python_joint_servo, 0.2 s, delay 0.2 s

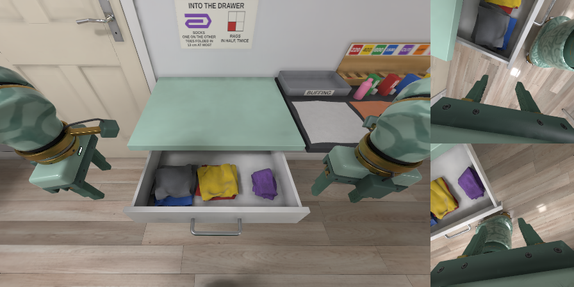R joints 143 66 -122 141 -110 96 -126, 380 -259 858, 0 0 -100, -20 -98 0, 66. L joints 116 68 -92 139 -122 109 -45, 408 255 865, 7 -1 -100, -98 -17 -7, 59. Torso joints 164. Base. Head 0 49. Camera 228 0 1192, 66 0 -75, 0 -100 0
right.servo_j([2.491, 1.150, -2.136, 2.468, -1.920, 1.671, -2.207])
right.gripper.move(0.066)
left.servo_j([2.029, 1.184, -1.602, 2.419, -2.126, 1.904, -0.778])
left.gripper.move(0.059)
torso.move(0.164)
base.move(0.000, 0.000, 0.000)
head.move(-0.001, 0.850)

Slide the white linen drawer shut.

right.servo_j([2.381, 0.958, -2.041, 2.473, -1.918, 1.620, -1.774])
right.gripper.move(0.056)
